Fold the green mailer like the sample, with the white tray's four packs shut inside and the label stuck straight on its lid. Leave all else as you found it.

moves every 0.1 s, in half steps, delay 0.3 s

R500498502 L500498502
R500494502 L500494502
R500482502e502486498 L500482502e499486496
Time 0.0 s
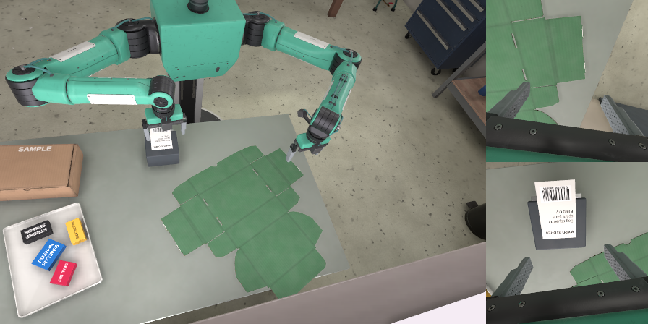C558 R467725404500600500594500535110e376682406 L593731399499600500594500535110e631686484

R500466502e502468498 L500466502e499468496
R499452504e502456498 L500452502e499456496
R497446504e502452498 L499444504e497452495
R500444502e502452498 L500442502e497452495
R500452502e502456498 L498450502e497456495
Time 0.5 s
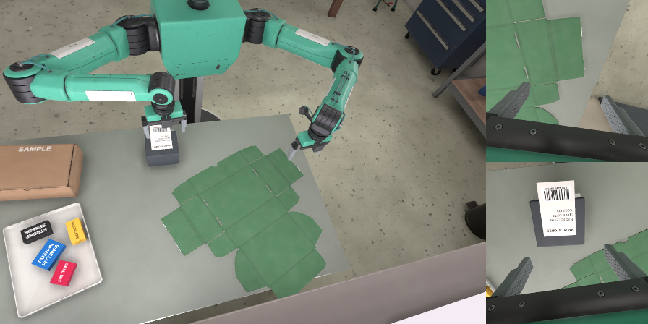C558 R468718404500600500594500535110e376676406 L593724399499600501594500535110e631680484

R500456502e502460498 L500458502e499460496
R500456502e502458498 L500456502e499458496
R500454502e502456498 L500454502e499456496
R500458502e502458498 L497458504e499458496
R500468502e500462498 L499468504e498462498
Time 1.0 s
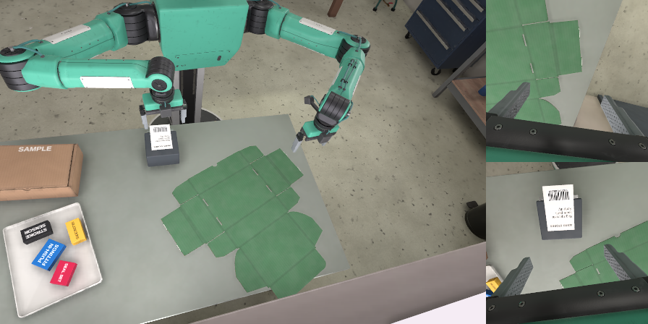C558 R468705404500600500594500535110e376664406 L593711399499600501594500535110e631668484

R500484502 L500482502
hold
hold
hold
hold
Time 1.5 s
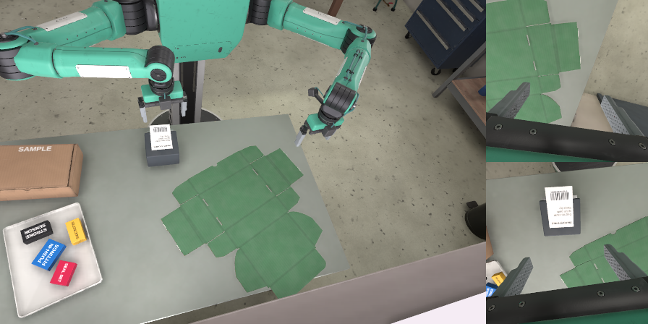C558 R468699404500600500594500535110e376657406 L593705399499600501594500535110e631661484

R497496504
B500496508
B501488524
B502479543
B503473555
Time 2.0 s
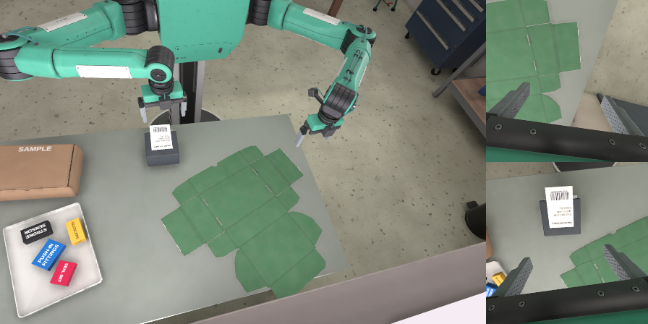C558 R468699404500600500593500536110e376657405 L594705400499600501594500535110e631661485

B503471559
B502474554
B501480542
B501489524
hold
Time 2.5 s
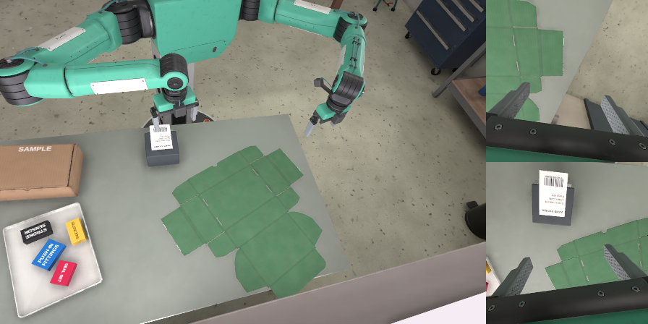C558 R479699397500600500585500552110e389657382 L604705417499600500585500552110e624661508

hold
hold
hold
L498498502
hold
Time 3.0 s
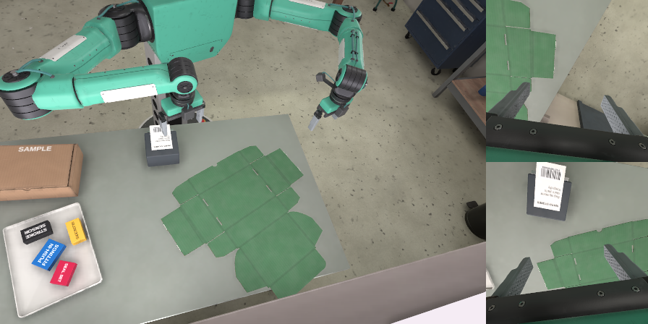C558 R483699396500600500583500556110e393657377 L606705421499600500583500555110e623661513

hold
hold
R500498502500500500460 L498524473503498496460
R500498502500500500460 L493550445505496493460
R498500500500500500460 L489564430505496493460
R498500500500500500460 L491562430505496493460
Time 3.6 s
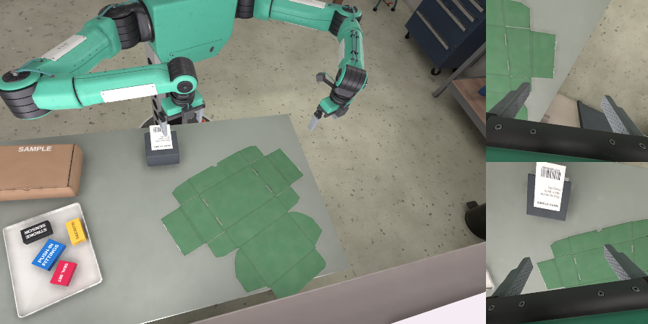C558 R483699396500600500583500556109e393657377 L606705421500600500583500556110e622661510

R497498504500500500460 L493560432503496490460
R499496504500500500460 L493560434503496490460
R499498504500500500472 L495560435505496491472e451520419
L493560432505496493500
L493558430503496490500
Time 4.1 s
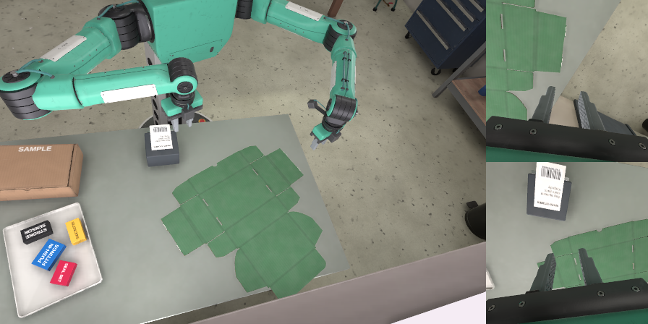C558 R482699396500600500583500556018e393657377 L605722402507600506581491558018e614668490

L494556439503496490500
L495536463
hold
hold
hold
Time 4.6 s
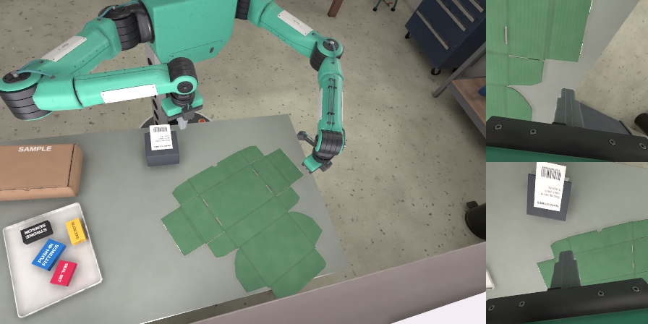C558 R482699396500600500583500556000e393657377 L603738385513598511578482561000e600674472

hold
hold
R500498502
R499496504
hold
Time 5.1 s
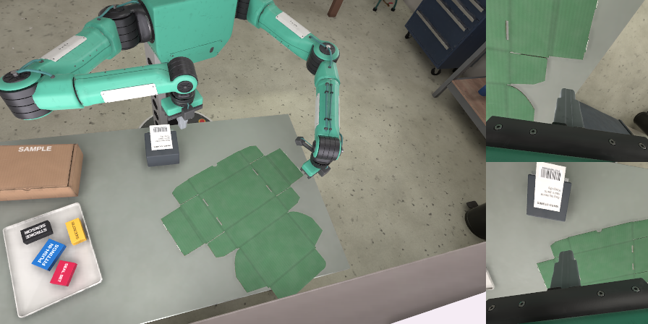C558 R482699396500600500583500556000e393657377 L603738384514598511578483561000e600674472

hold
hold
hold
R501498504500500498500
R507500507505502497500
R513500512509506495500
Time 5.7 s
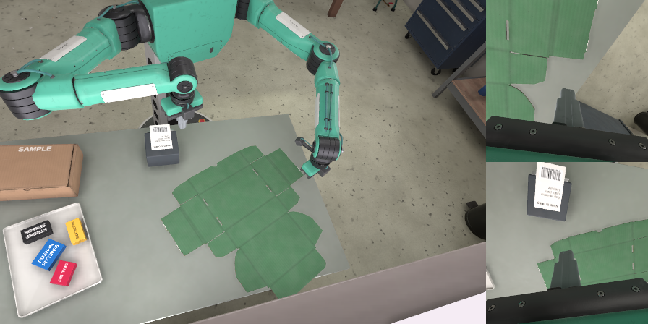C558 R482699396500600500583500556000e393657377 L603738384514598511578483561000e600674472

R520500517515510492500e500500498
R527500522520512487500
R535498525524516485500
R543496528531520482500e503518496 L499498504
R551488529537524479500e500514498
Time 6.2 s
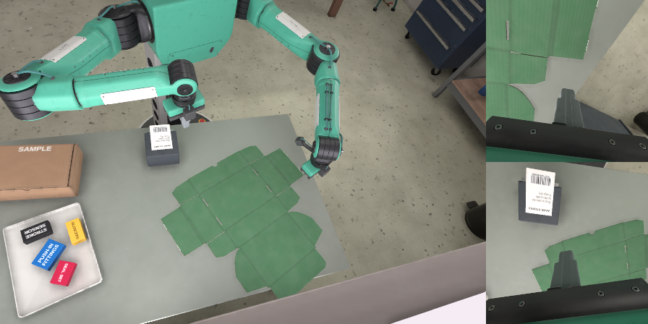C558 R486699399507599510586489550000e393657377 L603738384514598511578483561000e600674472

R557482528541528477500e500516498
R563472525546532476500e500516498
R570462518552538475500e498520498
R576452506558544476500e503526496
R580442491562550474500e498528498
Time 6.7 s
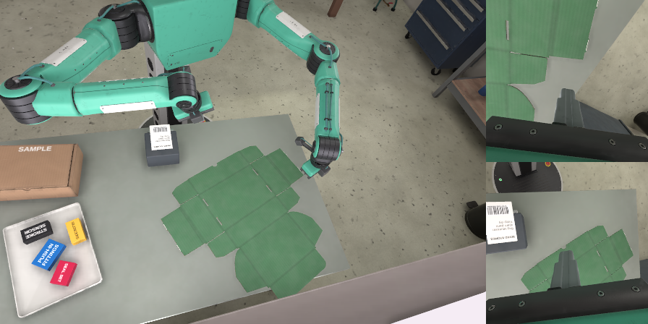C558 R500696406530587539589460521000e393661376 L603738384514598511578483561000e600674472

R583434469566554475500e500528498
R580428444572560476500e496528499
R576424418576564476500e496532499
R568428388580570477500e496532499 Le495504493
R556438356584574477500e496532499
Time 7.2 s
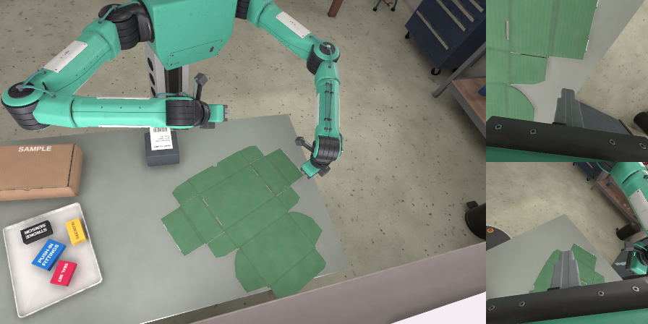C558 R521680400568547556573450454000e392667376 L603738384514598511578483561000e600674472

R538452328588576480500e500532500
R515474302590578480500e496532501
R491498285591580482500
R468526280593582482500
R456540290591582482500
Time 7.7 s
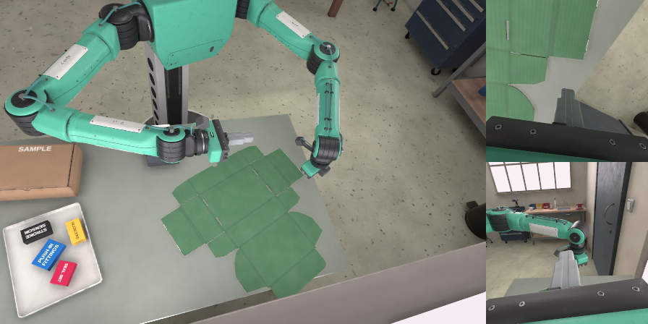C558 R534666360599500516516502401000e390674377 L603738384514598511578483561000e600674472

R458544319587576482500e527518492
R479532360581570483500e549502484
R505522404577562486500e565488481
R523514438572554490500e582472477
R527514461570552493500e588466480 L501498504
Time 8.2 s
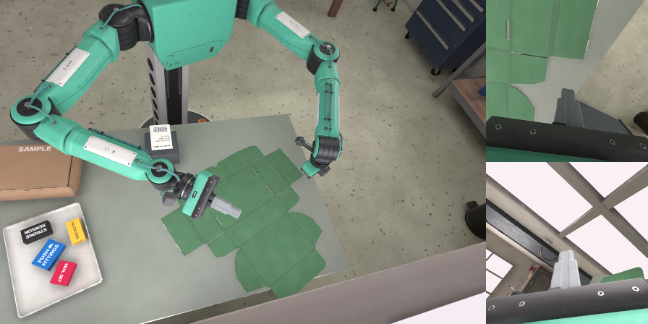C558 R526675310585501448464574443000e394679376 L603738384514598511578483561000e600674472

R523522479567552497500
R515526492565552499500e592458488 Le493500491
R504542501566554501500e590456494
R487560506573562498500e587464498
R472584510576572492500e579488501
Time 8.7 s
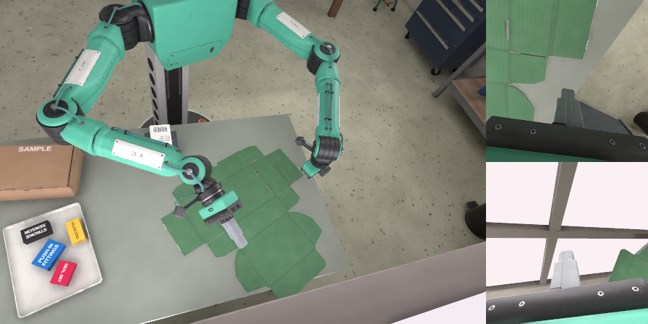C558 R531682298555539426459590518000e414671371 L603738384514598511578483561000e600674472

R460596511568578487500e568500501
R456596514558576486500e554508501
R455586516550574489500e546516504
R461574521544570492500e546520504
R466566528537564495500e544516504
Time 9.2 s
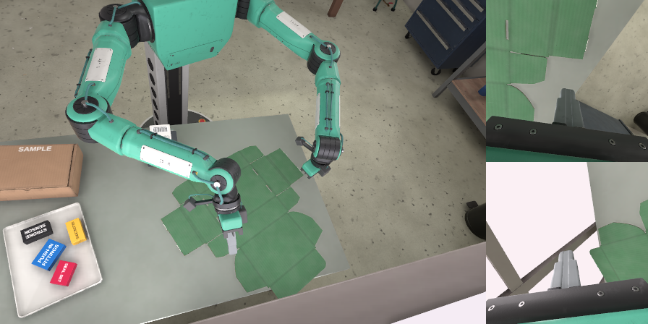C558 R524704300517580443500558582000e431667371 L603738384514598511578483561000e600674472

R470554528531560496500e540514503
R470544528526554500500e534514505
R476536529524550501500e533512507
R480532528520542503500e534516505
R483524524516536502500e530512504 Le493502493
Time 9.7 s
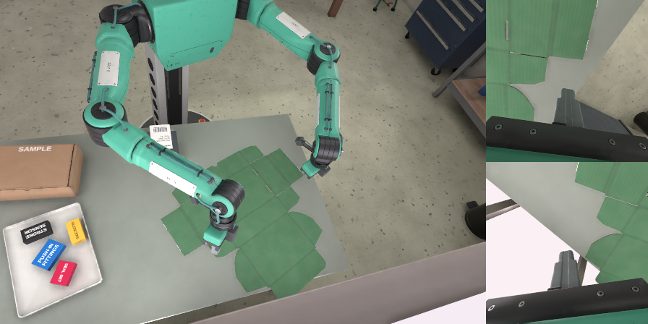C558 R516721305496595469552528581000e438670372 L603738384514598511578483561000e601674472

R487518520514530502500e526512504
R490512517510524501500e524512503
R492508513508518501500e522508503
R495504509504510503500e518504504
R497500508e516502502
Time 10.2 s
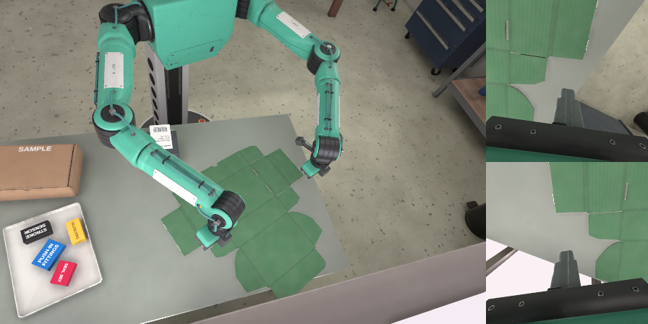C558 R512728311488598487575518564000e443673373 L603738384514598511578483561000e601674472

R499498504500500500500
hold
hold
R499498504
hold
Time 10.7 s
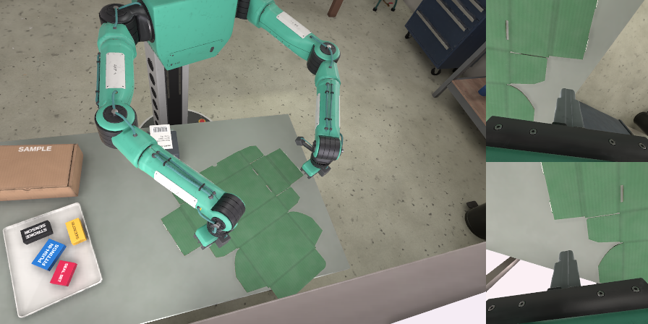C558 R511729311486598489577517561000e443673373 L603738384514598511578483561000e601674472

R499506504 L498506502
R502532502 L495530495
R506558503 L491558491
R510570503 L495574493
R508572503 L498578500e480542483
R504574503 L499578504e480540483
R499576504 L499572504
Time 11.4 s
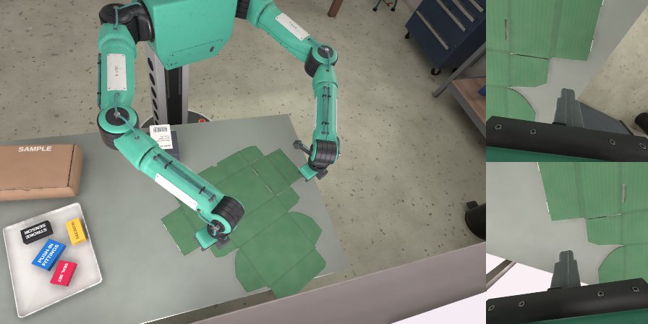C558 R512737311486598489577517561000e445678373 L602747383514598511578483561000e598680470

R497578504 L499550504
R497572504e529536512 L500530502
R499550504 L500522502
R499528504 L497518504
R499518504 L499510504
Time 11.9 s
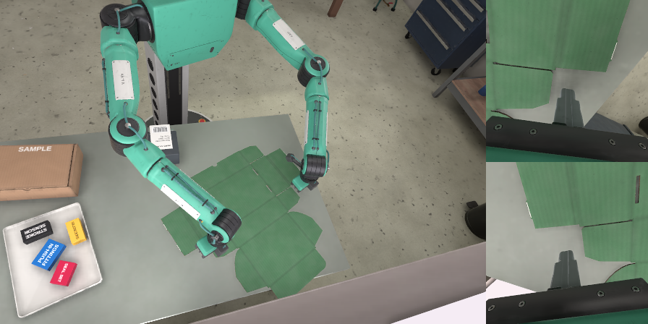C558 R513758311486599489577517561000e449689375 L602764383514598511578483561000e595688468

R499518504
R500514502
hold
hold
R510508515 L483504494
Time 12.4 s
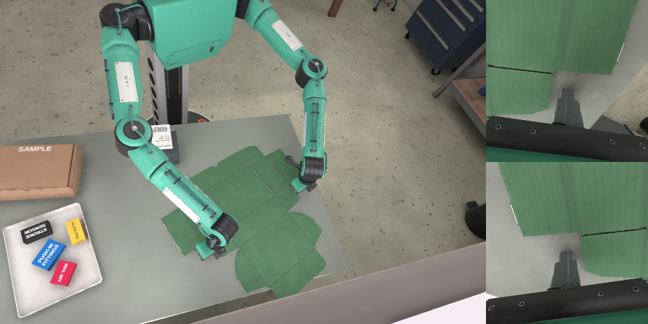C558 R513764311487598489577517561000e451691376 L602766382514599510578483561000e594689468

R521502527 L470500486
R524502530502500500500 L466500483
R515500520 L481498491
R508496513 L490496499
R509490511 L492488499
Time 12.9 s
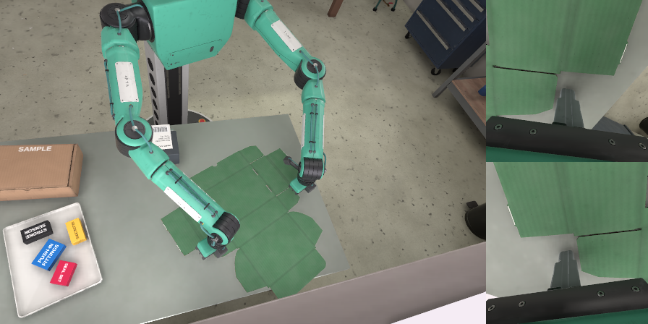C558 R515764314486598489578518561000e451691376 L599766380514598511578482561000e592689466

R509470511 L490468499
R512448516 L485446494
R521436521503500494500 L476436487495500505500e493470489
R527444524507500491500 L472444484493500509500
R505480507510500489500 L494480501492500511500
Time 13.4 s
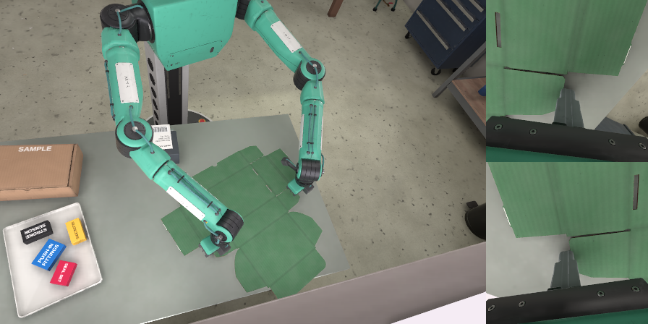C558 R516761314485598489577519560000e450688375 L599763380515598511577481561000e593687466

R480522487510500489500 L520520519490500513500
R472554482510500487500 L529554524490500513500
R483560492510500487500e503532508 L518560517490500511500
R497542504508500489500 L499542504493500509500
R509512511505500493500 L485508492493500509500
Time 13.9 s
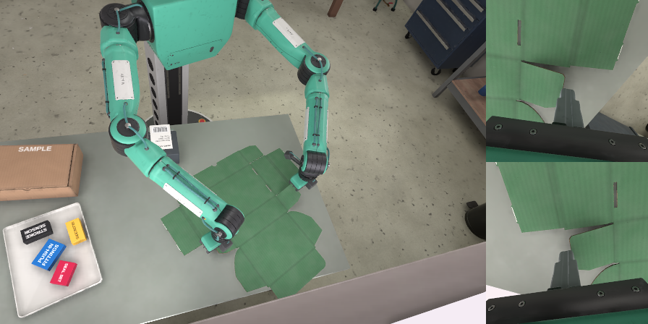C558 R516756314493600495578509561000e447689375 L599758380507600505578491562000e598687471

R508498513 L476472485495500507500
R503496508500500498500 L472446482495500505500
L459438472495502505500e481472475
L448446465495500507500
L439460459493500507500
